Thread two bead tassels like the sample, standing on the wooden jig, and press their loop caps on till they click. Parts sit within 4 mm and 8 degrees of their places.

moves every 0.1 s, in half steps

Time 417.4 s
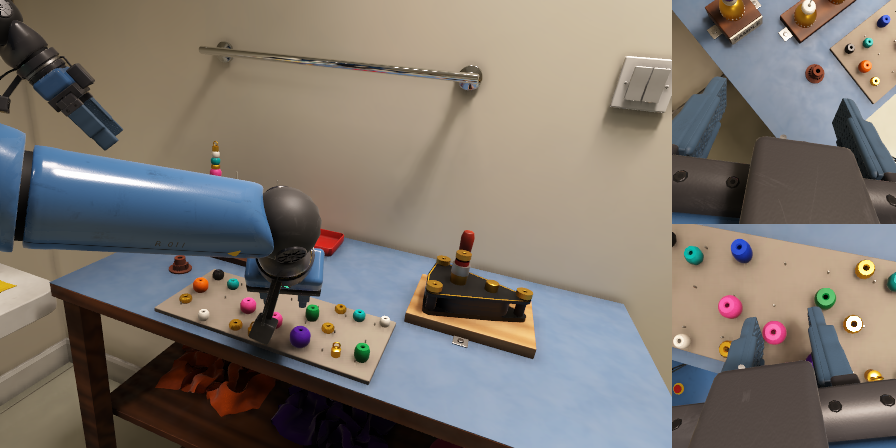C521 R489585385496576565600500506040e425513308 L403543439560577522535500406094e336514354

R541506451499478498500
R524504468497486500500
R511504485
hold
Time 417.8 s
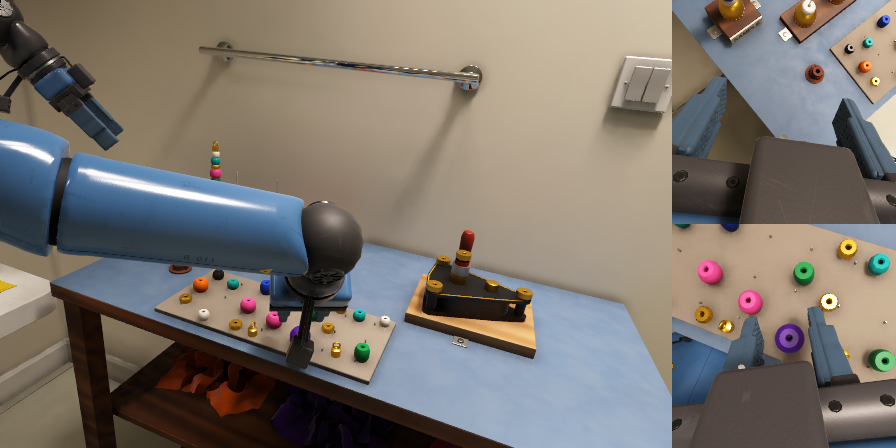C521 R494586378491577564599500514040e429514312 L403543439560577522535500406094e336514354

hold
R500514500500500500500
R502530499
R502534499
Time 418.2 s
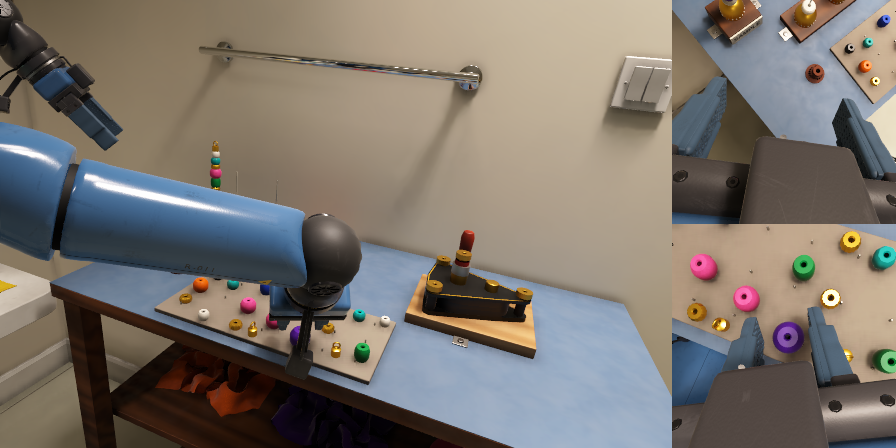C521 R494590378491577564599500515040e431514313 L403543439560577522535500406094e336514354

R502532499
R502522499
hold
R499502498
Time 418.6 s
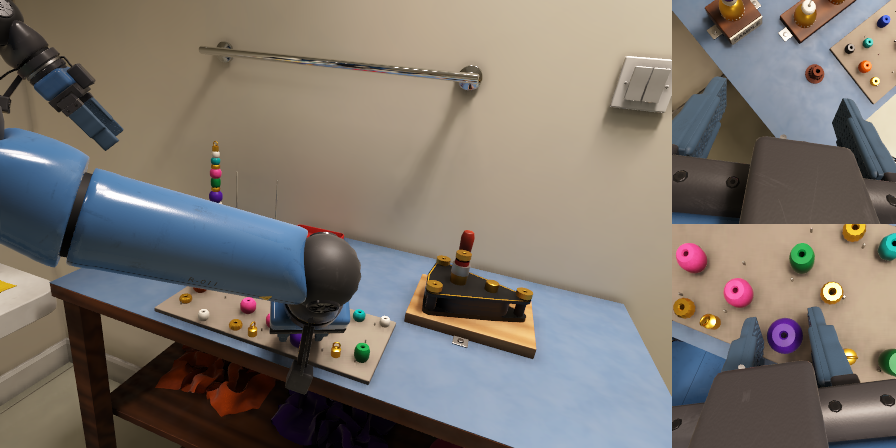C521 R494594378491577564599500515040e433514314 L403543439560577522535500406094e336514354

R499500498500500500460
R500500500
hold
hold
hold
